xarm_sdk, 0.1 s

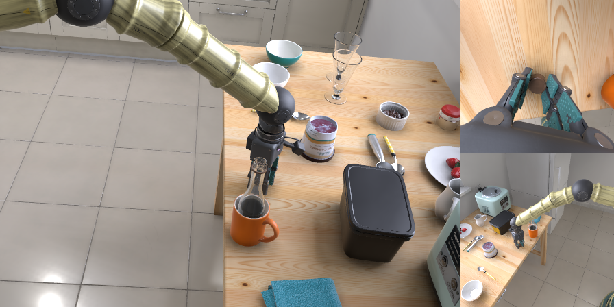R 864 -666 23, 1 0 -100, -95 -30 -1, 30. Camera 73 -1197 906, 59 48 -65, 69 -71 10
arm.set_servo_cartesian([863.8, -665.8, 22.9, -179.4, -0.4, -72.3])
arm.set_gripper_position(229)

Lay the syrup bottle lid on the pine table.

arm.set_servo_cartesian([863.7, -666.1, 20.1, -179.5, -0.4, -72.3])
arm.set_gripper_position(9)
